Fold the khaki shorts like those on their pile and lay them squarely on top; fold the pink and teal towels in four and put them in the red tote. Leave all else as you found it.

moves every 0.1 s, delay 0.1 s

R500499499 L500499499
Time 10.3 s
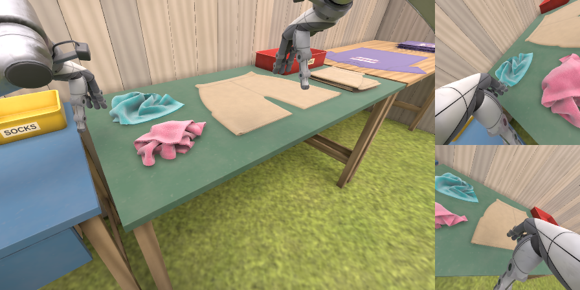C535 R546537376500600500483500599104t509490633i525612635m507613635r489613631e618530319 L426557365500600500517500401104t509510633i525388635m506387635r489387631e368545288 E490535

R500498499 L500498499
R500495499e499497501 L500495499e501497501
R500491499e499492501 L500491499e501493501
R500486498e499488501 L500486499e501488501
R500482498e499485502 L500483498e501485501
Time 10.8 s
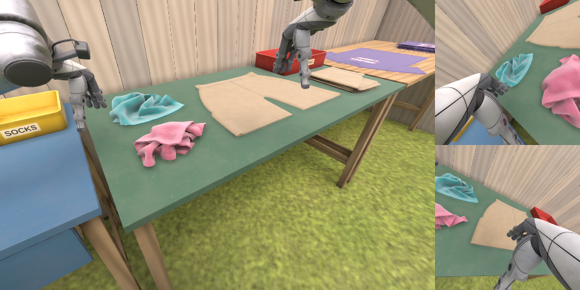C535 R546536376500600500483500599104t509490633i525612635m507613635r489613631e618528319 L426557365500600500517500401104t509510633i525388635m506387635r489387631e368544288 E490535

R500479499e499481502 L500479499e501481501
R499476499e498478502 L500475499e501478501
R500472499e497477502 L500472499e502477502
R500474499e497478502 L500475499e501479502
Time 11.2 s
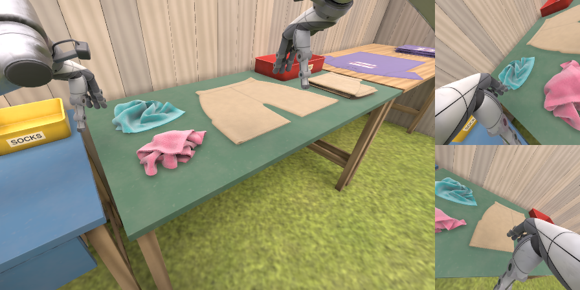C535 R546535375500600500483500599104t509490633i525612635m507613635r489613631e618529319 L426555365500600500517500401104t509510633i525388635m506387635r489387631e368545288 E490535

R500476499e498479501 L500477499e501479501
R500482499e499483501 L500481499e500483501
R500481499e499483501 L500481499e501483501
R499482499e499483502 L500482499e501484501
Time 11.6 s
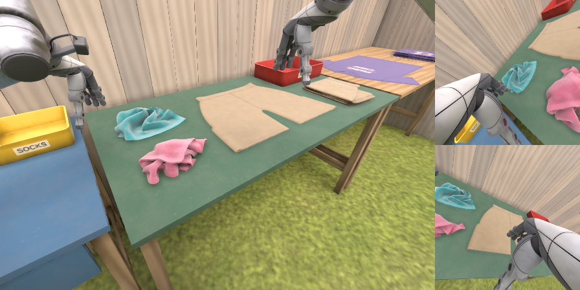C535 R546535376500600500483500599104t509490633i525612635m507613635r489613631e618528319 L426555365500600500517500401104t509510633i525388635m506387635r489387631e368544288 E490535

R500480498e499481502 L499480498e500482501
R500477498e499479501 L500476498e501479501
R500478499e499480501 L500478499e501480501
R500480499e499482502 L500481499e501482501
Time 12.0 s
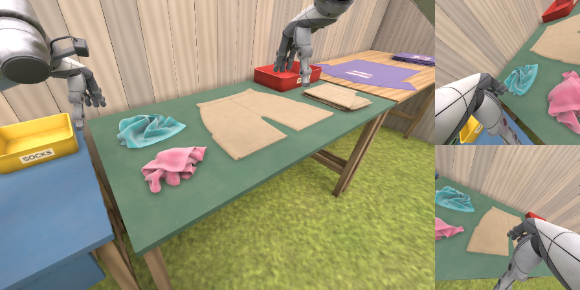C535 R546535375500600500483500599104t509490633i525612635m507613635r489613631e618528319 L426555365500600500517500401104t509510633i525388635m506387635r489387631e368544288 E490535

R500479499e499480502 L500479499e501480501
R500476499e499478501 L500476499e501478501
R500477498e498479501 L500477499e501479501
R500480498e498482502 L500481498e501483501
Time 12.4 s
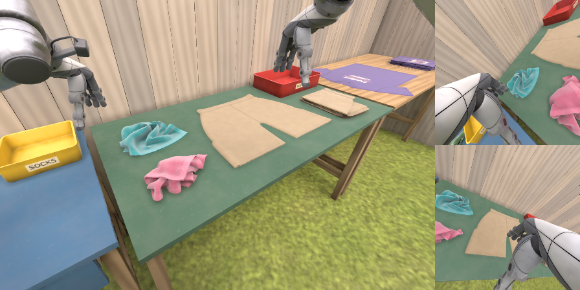C535 R546535375500600500483500599104t509490633i525612635m507613635r489613631e618528319 L426555365500600500517500401104t509510633i525388635m506387635r489387631e368544288 E490535

R499480499e498482502 L500480499e501482501
R499481499e499482502 L500480499e501482501
R500479499e499481501 L500479499e501481501
R500479498e499482502 L500479498e501482502
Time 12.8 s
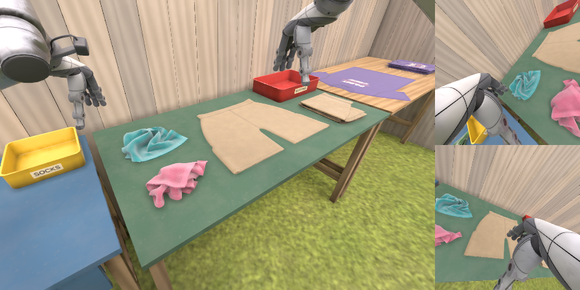C535 R546535375500600500483500599104t509490633i525612635m507613635r489613631e618528319 L426555364500600500517500401104t509510633i525388635m506387635r489387631e368543288 E490535

R500478498e498481502 L500479498e501481501
R500480499e499481502 L500480499e501481501
R500478499e499480501 L499478499e501480501
R500479499e499481501 L500479499e501481501
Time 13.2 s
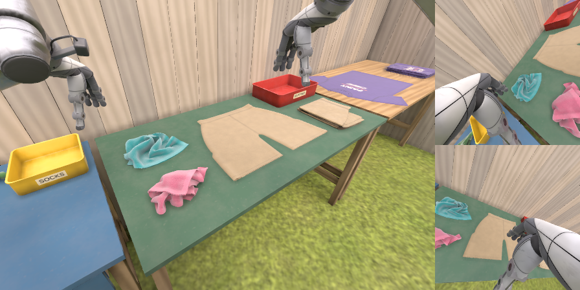C535 R546535375500600500483500599104t509490633i525612635m507613635r489613631e618528319 L426556364500600500517500401104t509510633i525388635m506387635r489387631e368543288 E490535

R500480498e499482502 L500480499e501483502
R500479498e499481502 L500479499e501481502
R500476499e498478502 L500476499e501478501
R500477499e498479501 L500477498e501479501
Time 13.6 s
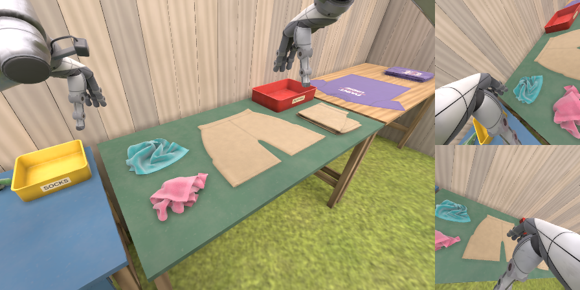C535 R546535375500600500483500599104t509490633i525612635m507613635r489613631e618528319 L426556365500600500517500401104t509510633i525388635m506387635r489387631e368543288 E490535

R500481498e498483501 L500481498e500483502
R499482498e498484502 L500483498e501485502
R499484499e499484502 L500484499e501485501
R500487499e501485501 L500486499e500486501
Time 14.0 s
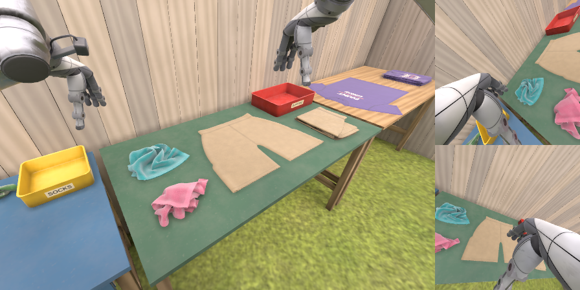C535 R546535375500600500483500599104t509490633i525612635m507613635r489613631e618529319 L426556364500600500517500401104t509510633i525388635m506387635r489387631e368545288 E490535

R500491498e500490501 L500491499e500490501
R500494498 L500495498
R500498499
hold
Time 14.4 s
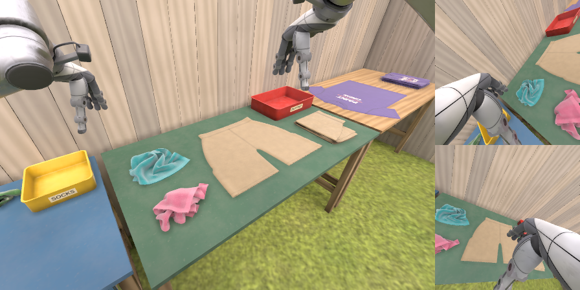C535 R546537375500600500483500599104t509490633i525612635m507613635r489613631e619529319 L426557364500600500517500401104t509510633i525388635m506387635r489387631e368545287 E490535

hold
hold
E499500
E486505
E459514
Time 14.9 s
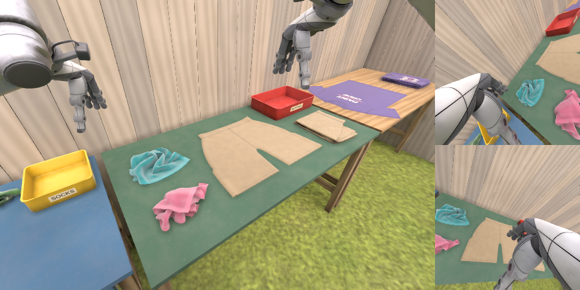C535 R546536375500600500483500598104t509490633i525612635m507613635r489613631e618529319 L425557364500600500517500402104t509510633i525388635m506387635r489387631e368545287 E490535

E425526
L500499499 E396536
E383540
E389538
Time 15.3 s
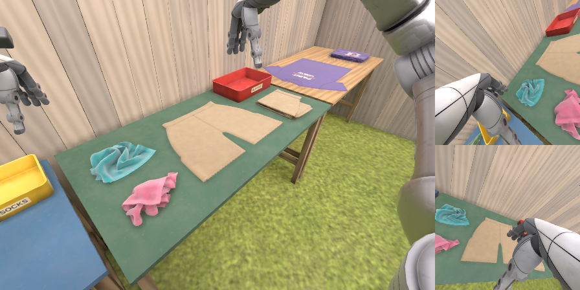C542 R499534383500600500454500589104t509490633i525612635m507613635r489613631e586527351 L388555336500600500546500411104t509510633i525388635m506387635r489387631e356543245 E472542

E415529
hold
hold
hold
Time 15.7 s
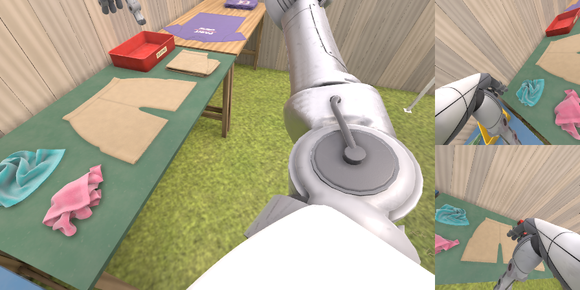C548 R447532374500600500426500567104t509490633i525612635m507613635r489613631e539525374 L359552292500600500574500433104t509510633i525388635m506387635r489387631e360541195 E452548

hold
hold
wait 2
B501499500
B503497500
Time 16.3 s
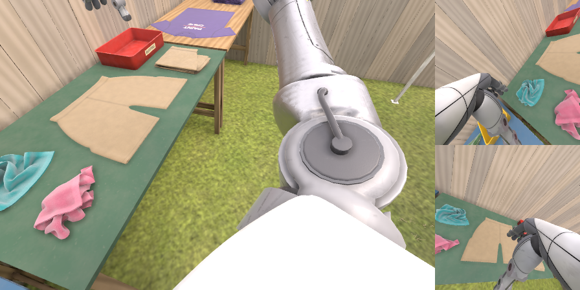C549 R446532374500600500425500567104t509490633i525612635m507613635r489613631e537525375 L358552290500600500575500433104t509510633i525388635m506387635r489387631e360541194 E451549

B507492499
B511487498
B516481497
B520477497
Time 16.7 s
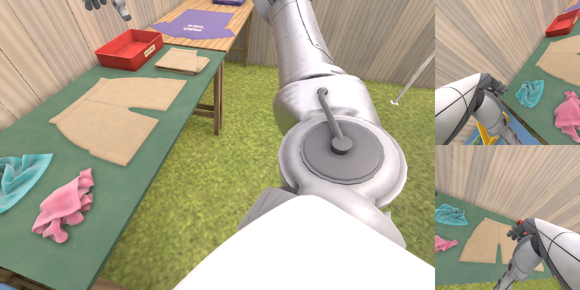C548 R445532374500600500425500567104t509490633i525612635m507613635r489613631e538525377 L358552291500600500575500433104t509510633i525388635m506387635r489387631e360541197 E451549

B524472497
B527468496
R502499499 B531464495
B534460495
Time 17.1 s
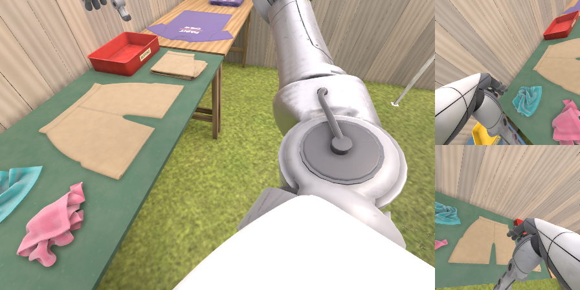C548 R446532374500600500425500567104t509490633i525612635m507613635r489613631e538525378 L358552291500600500575500433104t509510633i525388635m506387635r489387631e360541198 E451549

B537457494
B540453494
B543451493
B544448493
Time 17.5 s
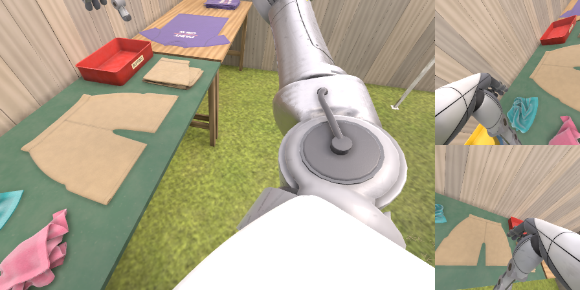C548 R446532374500600500425500567104t509490633i525612635m507613635r489613631e538525378 L358552291500600500575500433104t509510633i525388635m506387635r489387631e360541199 E451549

B546446493
B547445493
B548444493
B549443493
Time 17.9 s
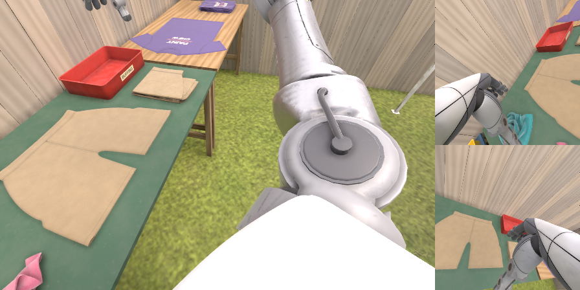C549 R446532374500600500425500567104t509490633i525612635m507613635r489613631e538525375 L358552290500600500575500433104t509510633i525388635m506387635r489387631e360541194 E451549

B550442493
B549443492
B548444492
B547445493
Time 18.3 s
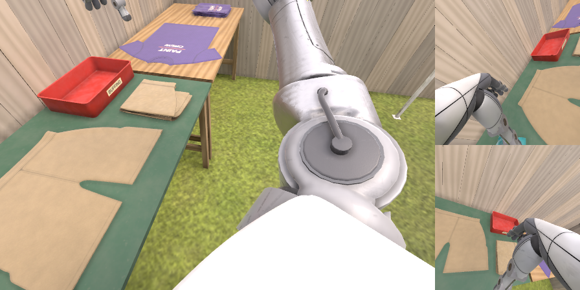C549 R446532374500600500425500567104t509490633i525612635m507613635r489613631e538525378 L358552290500600500575500433104t509510633i525388635m506387635r489387631e360541198 E451549

B546446493
B544448493
B542450493
B540453494
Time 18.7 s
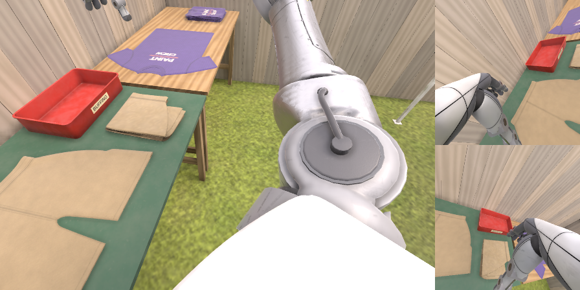C549 R446532374500600500425500567104t509490633i525612635m507613635r489613631e538525374 L358552290500600500575500433104t509510633i525388635m506387635r489387631e360540194 E451549

B538456495
B535460495
B531464495
B527468495
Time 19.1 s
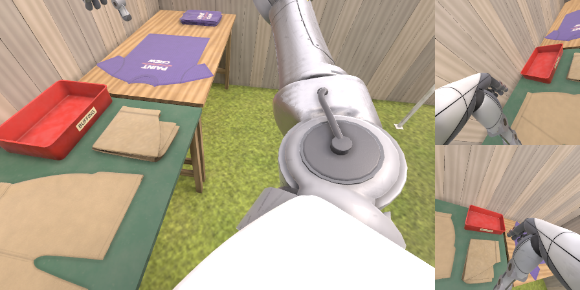C549 R446532373500600500425500567104t509490633i525612635m507613635r489613631e538525376 L358552290500600500575500433104t509510633i525388635m506387635r489387631e360540196 E451549

B524472496
B520477497
B516482498
B512486499
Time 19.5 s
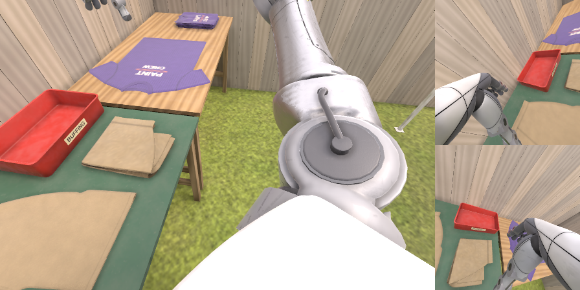C549 R446532373500600500425500567104t509490633i525612635m507613635r489613631e538525375 L358552290500600500575500433104t509510633i525388635m506387635r489387631e360540194 E451549

B508491499
hold
hold
hold
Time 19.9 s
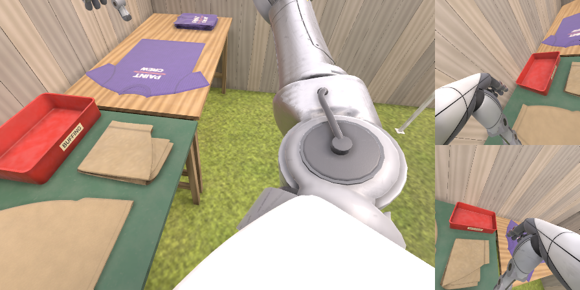C549 R446532373500600500425500567104t509490633i525612635m507613635r489613631e538525373 L358552290500600500575500433104t509510633i525388635m506387635r489387631e360540193 E451549

hold
hold
hold
hold
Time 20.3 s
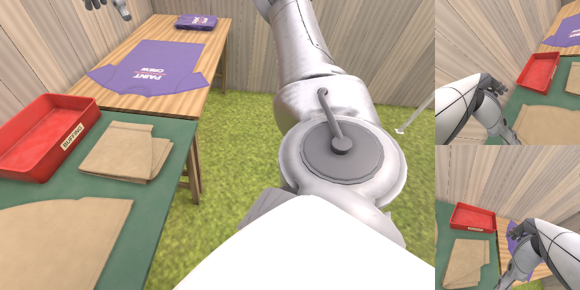C549 R446532374500600500425500567104t509490633i525612635m507613635r489613631e538525375 L358552290500600500575500433104t509510633i525388635m506387635r489387631e360541194 E451549

hold
hold
E506501
E527502
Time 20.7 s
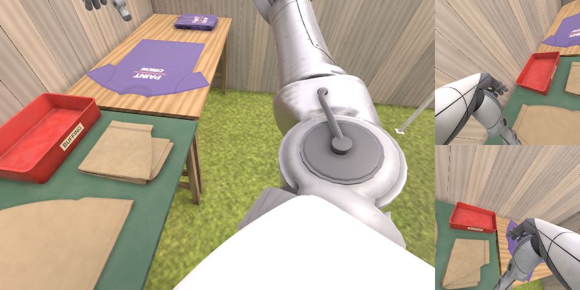C549 R446532374500600500426500567104t509490633i525612635m507613635r489613631e538525374 L358552291500600500574500433104t509510633i525388635m506387635r489387631e360541195 E452549

E559503
E594505
E621507
E636507
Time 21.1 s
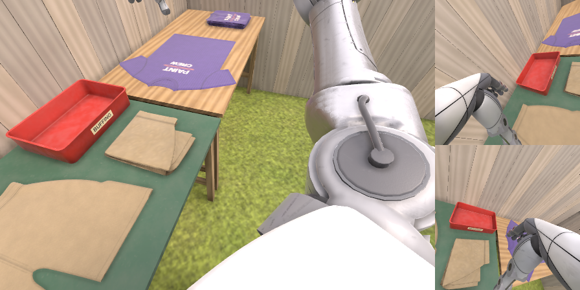C550 R494532384500600500451500587104t509490633i525612635m507613635r489613631e581525356 L384552334500600500549500413104t509510633i525388635m506387635r489387631e356540242 E470550

E636507
E621506
E592505
E555503
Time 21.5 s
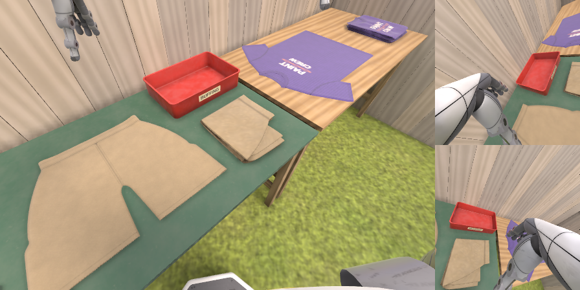C551 R572531368500600500502500600104t509490633i525612635m507613635r489613631e633524299 L452551379500600500498500400104t509510633i525388635m506387635r489387631e381540315 E500551

hold
hold
hold
hold
